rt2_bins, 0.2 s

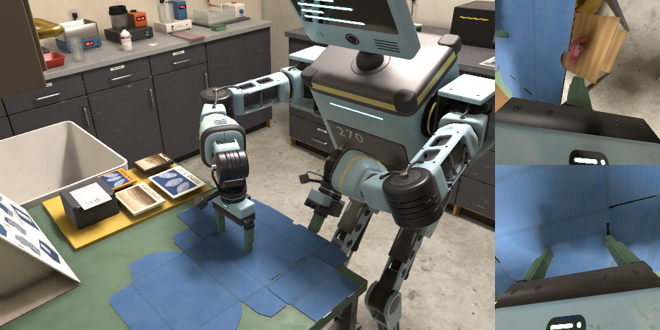R 564 -58 865, 4 0 -100, 0 -100 0, 99. L 385 39 825, 58 0 -81, -81 2 -58, 0. Base. Camera 1094 653 1562, -56 -68 -48, -75 66 -5

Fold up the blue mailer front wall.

0 128 128 128 128 128 128 23 134 128 138 128 128 128 254 128 128 128
